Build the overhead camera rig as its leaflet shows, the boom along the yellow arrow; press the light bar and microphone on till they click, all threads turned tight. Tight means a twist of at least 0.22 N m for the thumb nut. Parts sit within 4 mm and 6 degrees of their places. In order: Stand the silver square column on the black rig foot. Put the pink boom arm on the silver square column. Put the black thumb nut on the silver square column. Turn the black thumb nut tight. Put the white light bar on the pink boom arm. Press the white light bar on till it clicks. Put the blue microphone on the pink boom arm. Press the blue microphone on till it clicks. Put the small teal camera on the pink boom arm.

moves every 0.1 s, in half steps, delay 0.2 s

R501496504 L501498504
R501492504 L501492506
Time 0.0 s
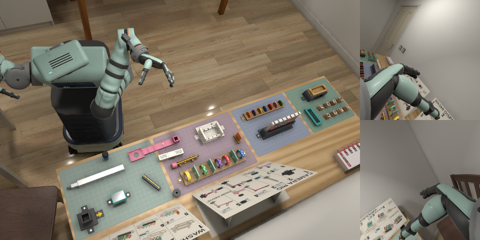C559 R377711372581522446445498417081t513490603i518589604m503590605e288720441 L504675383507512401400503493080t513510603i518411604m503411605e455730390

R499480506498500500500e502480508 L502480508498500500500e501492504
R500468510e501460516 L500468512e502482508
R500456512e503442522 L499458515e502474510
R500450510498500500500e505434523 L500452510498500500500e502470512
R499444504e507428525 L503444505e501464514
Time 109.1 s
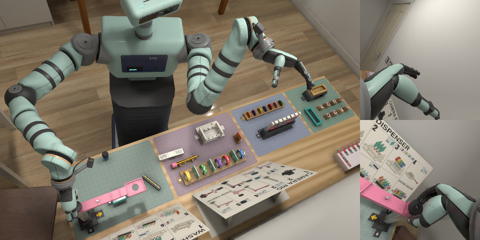C559 R447728295500600501515501401041t513513604i518566605m504566605e396696374 L591627355507513401400503493080t513510603i518411604m503411605e544691380

hold
R502498502
hold
R502498502
hold
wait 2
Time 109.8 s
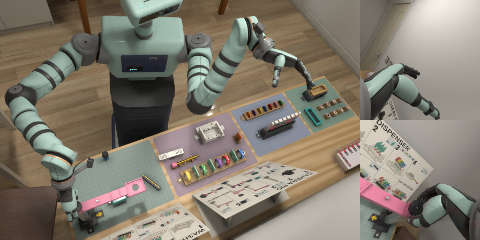C559 R447728294500600501515501401041t513513604i518566605m504566605e396696373 L591627355507513401400503493080t513510603i518411604m503411605e544691380

R501496504500506500500t500505500i500495500m500495500
R501496504500512500500
R502496502500526500500i500495500m500495500
R502496502500542500500t500504500i500496500m500496500
R503496504500560502500t500505500i500498500m500499500
R503496504500576502500t502518496i500490498m500495498
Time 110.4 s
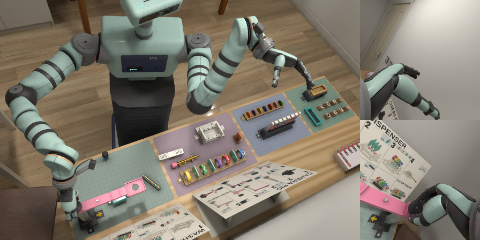C559 R447728294501600501499501400032t512517605i518562605m504561605e398694372 L591627355507513401400503493080t513510603i518411604m503411605e544691380

R503496504500586502500t505530489i499482494m500490496
R501496504500588502500t506532487i499481494m500487495
R501494504498586502500i498480494m500485495
R499494504501588504500t514528490i498482495
R497494507501588504500t518525492i497486496m500486496
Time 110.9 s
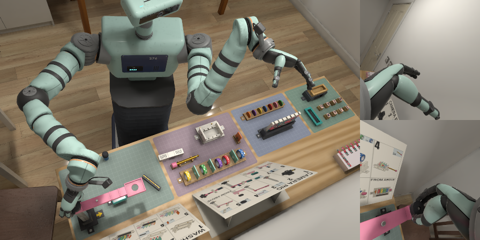C559 R447728294501600502432502426027t503521603i519559604m504562605e414689367 L592627355508513401400503493080t513510603i518411604m503411605e544691380

R500492508500582502500t521521494i497490497m499490497
R502492508500552500500t520516497i497494498m499492498
R504494507500520500500t518511499i497494499m499495499
Rt512506499i498494499m500500501
Rt511504500i498495500m500502501
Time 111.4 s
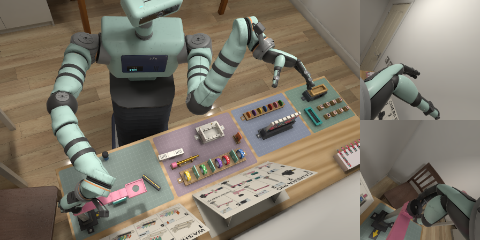C559 R447728294501600501402501480024t505522603i519560605m503556604e433688365 L591627356507512401400503493080t513510603i518411604m503411605e543691380

R500498502500500500500t509502500i499496499
hold
hold
hold
hold
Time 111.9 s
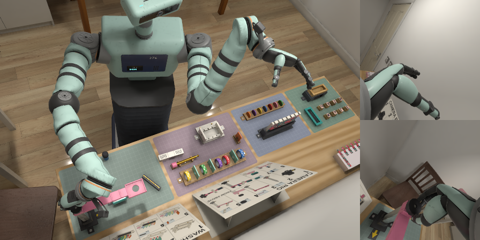C559 R447728295500600501402500480027t507520604i517561605m503558605e434688365 L591627356507512401400503493080t513510603i518411604m503411605e544691380

R499498504500500500500
hold
hold
hold
R499498504500500500500
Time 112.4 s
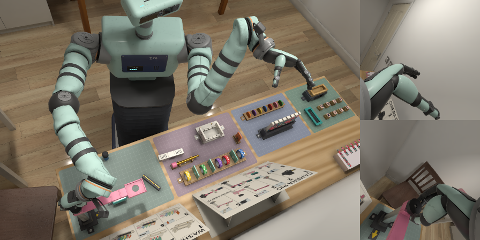C559 R447728295500600501402500481028t511519604i517562605m503558605e433688365 L592627355507513401400503493080t513510603i518411604m503411605e544691380

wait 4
Rt502502500i500498500
Rt499500500i500500501
Rt500499500i500501500m500501500
Rt501498500i500502500m500502500
Rt501498500i500503499m500503500
Rt501497500i500503500m500504500
R501496504t501492500i500507500m500509500
Rt502492500i500505500
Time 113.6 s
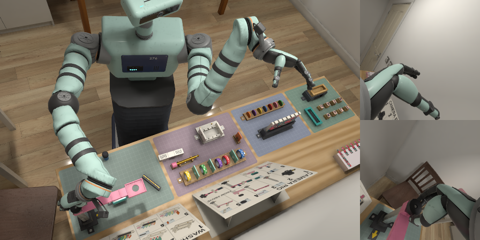C559 R447728294500600501402500481035t511516604i517565605m503561605e433688365 L592627355507513401400503493080t513510603i518411604m503411605e544691380

Rt501495500i501502500
Ri501500500
hold
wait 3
R501486506
R505464505500500498500
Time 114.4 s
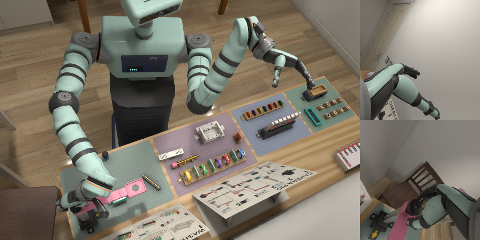C559 R447728294500600501402500481047t512509604i518569605m503569605e433688365 L592627355507513401400503493080t513510603i518411604m503411605e544691380

R517452515498494498500
R535454531495482497500e478458511
R547470547493474495500e460450514
R555492558492468493500e460460514
R562508563492466491500
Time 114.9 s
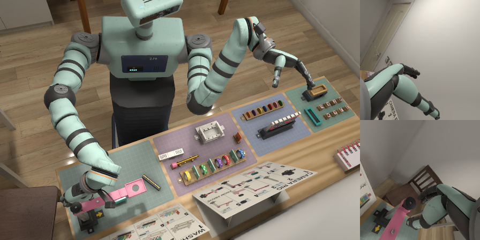C559 R454719300502600497405501469047t512509604i518569605m503569605e429678367 L592627355507513401400503493080t513510603i518411604m503411605e544691380

R564516562494466491500
R566516560494464493500
R565516558492464493500
R566516560492464491500
R564516560492466491500
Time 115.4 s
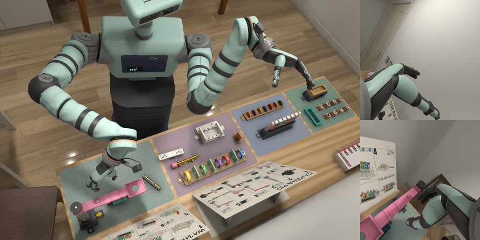C559 R472723315510599491420503439047t512509604i518569605m503569605e421675369 L592627355507513401400503493080t513510603i518411604m503411605e544691380

R564520560492466491500e498524490
R563522558494464491500
R561524557492464491500
R560530555492464491500
R558536553492464493500
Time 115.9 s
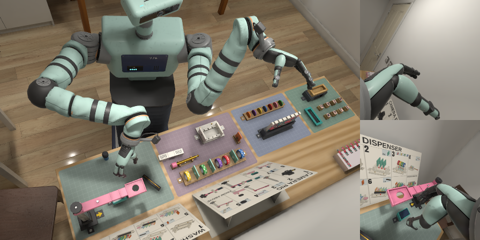C559 R490729331520597488445501417047t512509604i518569605m503569605e420679368 L592627355507512401400503493080t513510603i518411604m503411605e544691380

R556538554492466493500
R556540552492466491500e513560485
R555544550492464491500e518570486
R555544550492464491500e520564490
R554544552490466492500
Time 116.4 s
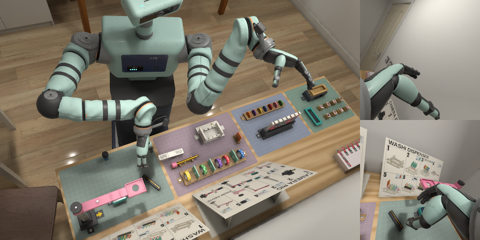C559 R506741344530595489476497403047t512509604i518569605m503569605e425692364 L592627355507513401400503493080t513510603i518411604m503411605e544691380

R554544552490466492500
R555544550492464493500
R555544550492464493500
R553544550490464492500
R553546548490466492500
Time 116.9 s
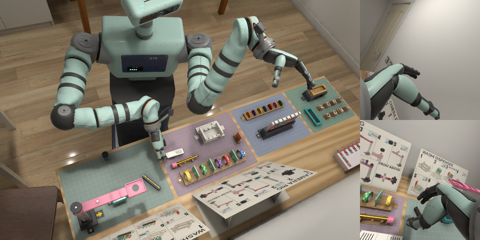C559 R522754358539592493508489401047t512509604i518569605m503569605e432707363 L592627355507513401400503493080t513510603i518411604m503411605e544691380

R550550545492468491500
R542550536494474493500e522540508
R530546524497484496500
R517534513498492498500
R505514505
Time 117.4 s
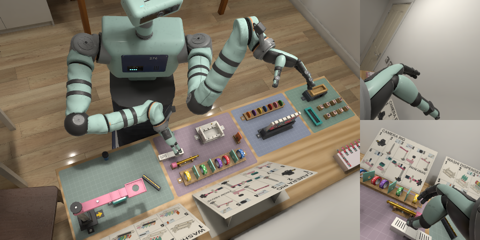C559 R535767369545589498533482407047t512509604i518569605m503569605e439719365 L592627355507513401400503493080t513510603i518411604m503411605e544691380

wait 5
R498498500
hold
R498496500
R498496500
hold
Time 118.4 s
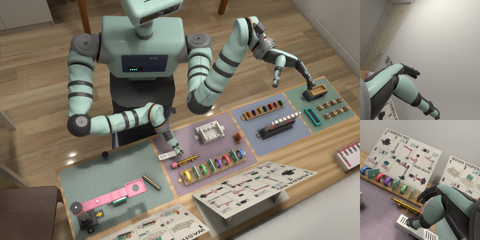C559 R535769369545589498534481408047t512509604i518569605m503569605e439721365 L592627355507513401400503493080t513510603i518411604m503411605e544691380

R498498502t500503500i500497500m501498500
R499504504500498500500t501508500i500495500
R501512504t500503500i500498500
R501514504t501509499i500495499m500497499
R501514504t500499500i500501500m500499500
R501514506t500498500i500501500
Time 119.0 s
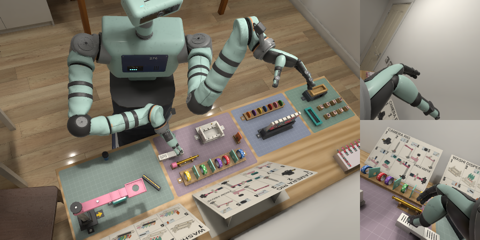C559 R536772369545589499534481408039t513515604i518565605m504566605e439723366 L592627355507513401400503493080t513510603i518411604m503411605e544691380

R501514506500498498500
R501512504
R501514504e502504502
R503522504
R505528503
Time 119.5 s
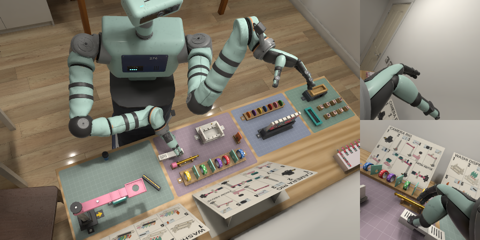C559 R536777370546589499535481408040t513513604i518566605m504566605e440726367 L592627355507513401400503493080t513510603i518411604m503411605e544691380

R507532503
R507534503
R504530501
R504522501e507508505
R500510502
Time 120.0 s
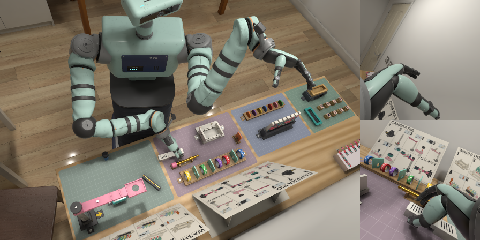C559 R538786370546589499535481408041t513513604i518566605m504566605e442732369 L592627355507513401400503493080t513510603i518411604m503411605e544691380

R498500502
R498498502
hold
Rt500503500i500497500m500497500
Rt500505500i500495500m500495500
hold
Rt500504500i500495500m500495500
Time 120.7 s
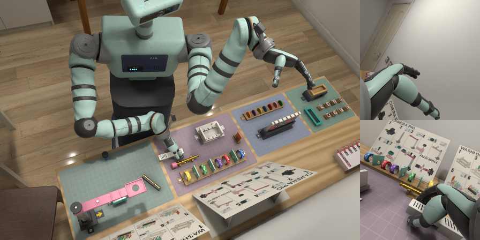C559 R538788370546589499535481408038t513514604i518565605m504565605e442732369 L592627355507513401400503493080t513510603i518411604m503411605e544691380

Rt500504500i500496500m500495500
Ri500496500m500495500
Rt500504500i500496500m500495500
Rt500504500i500496500m500495500
Rt500501500i499500500m499500500
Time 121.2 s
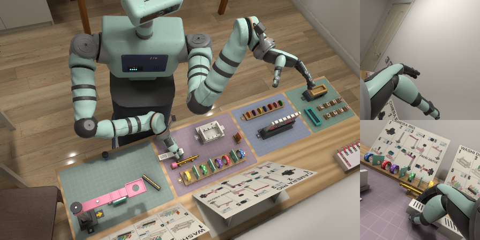C559 R538788370546589499535481408025t513520604i518558605m504557605e442732369 L592627355507513401400503493080t513510603i518411604m503411605e544691380

Rt500507498i500496499m500499499
Rt501514496i500492497m500496498
Rt501517495i500489497m500494498
hold
Rt501516495i499489497m500494498
hold
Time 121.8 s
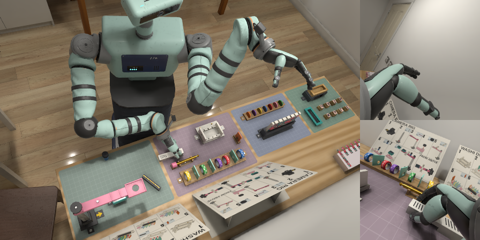C559 R538788370546589499535481408021t513522604i518556605m503556605e442732369 L592627355507513401400503493080t513510603i518411604m503411605e544691380

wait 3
R498494502
R501478504
R506460507500502500500
R518448519500508500500e526486497
R534446534500514500500e548496506
